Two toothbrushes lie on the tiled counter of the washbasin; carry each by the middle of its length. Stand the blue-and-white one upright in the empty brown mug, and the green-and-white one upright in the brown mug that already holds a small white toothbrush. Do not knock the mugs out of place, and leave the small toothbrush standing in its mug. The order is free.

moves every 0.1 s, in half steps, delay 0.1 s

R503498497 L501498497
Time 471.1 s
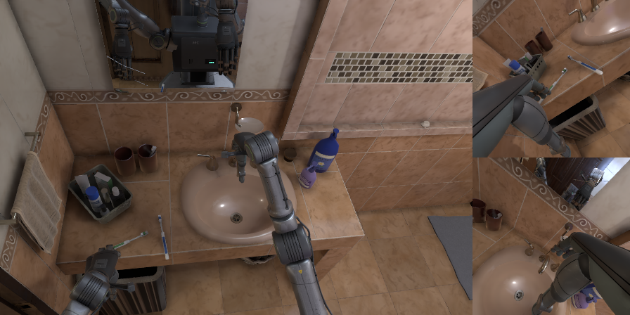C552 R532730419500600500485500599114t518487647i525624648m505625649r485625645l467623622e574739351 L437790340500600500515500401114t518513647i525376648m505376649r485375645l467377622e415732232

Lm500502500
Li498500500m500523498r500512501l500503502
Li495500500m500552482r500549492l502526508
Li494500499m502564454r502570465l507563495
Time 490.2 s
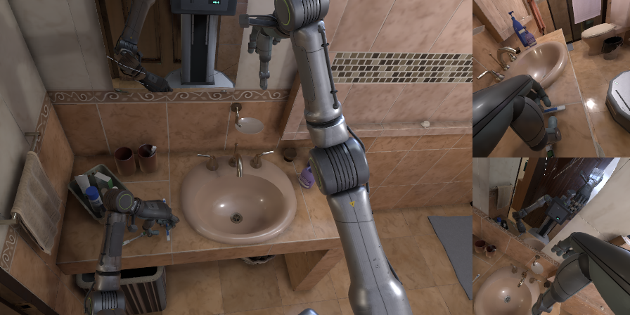C552 R532630420500600500485500599114t518487647i525624648m505625649r485625645l467623622e574639352 L469800384509598481411500455013t520466628i521422629m507449589r488452579l474453571e437785312

hold
hold
L503496530510502505500
L504494561519506509500
L507492582526508511500
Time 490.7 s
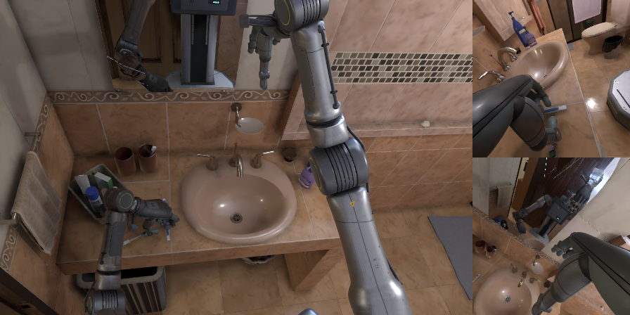C552 R532630419500600500485500599114t518487647i525624648m505625649r485625645l467623622e574639352 L469800388508599485411500455013t520466628i521422629m507449589r488452579l474453571e438784314

L507492582527510513500
R505500496 L504498568523508512500
L504502553520506511500
L504504532
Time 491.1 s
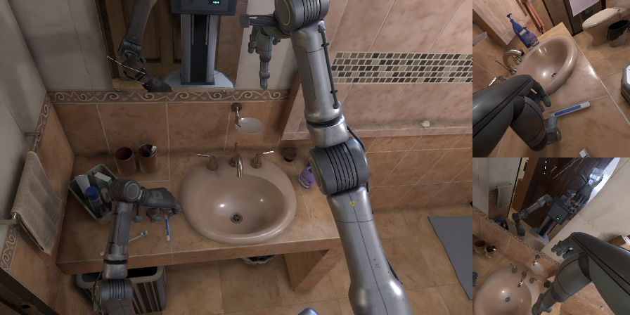C552 R532630420500600500485500599114t518487647i525624648m505625649r485625645l467623622e574639352 L470800401501600497408500460013t520466628i521422629m507449589r488452579l474453571e443781320

L503502516508502504500
hold
L502498499
hold
hold
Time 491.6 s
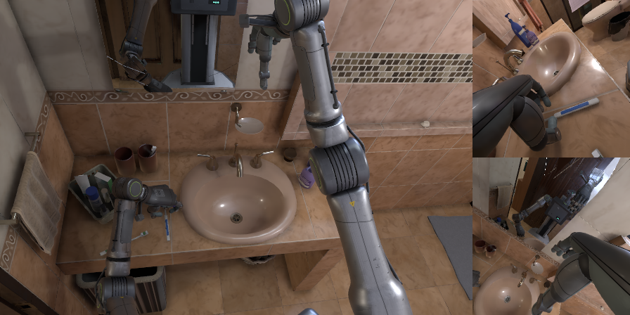C552 R532630420500600500485500599114t518487647i525624648m505625649r485625645l467623622e574639352 L470800403500600500408500461013t520466628i521422629m507449589r488452579l474453571e444781321

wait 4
L501500497
L501504497
L501508497
L501512497
L501512497500502500500
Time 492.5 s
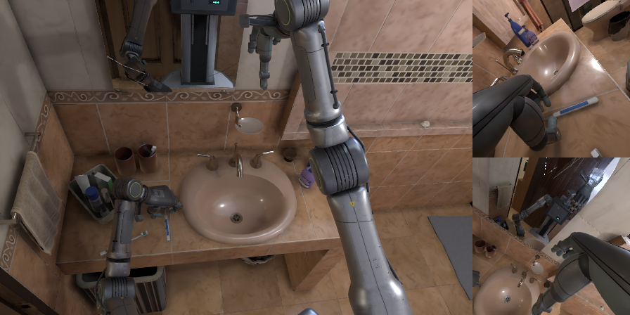C552 R532630420500600500485500599114t518487647i525624648m505625649r485625645l467623622e574639352 L470802403500600500408500461013t520466628i521422629m507449589r488452579l474453571e444782321

L501514497
L503512497
L503514497
L502512499
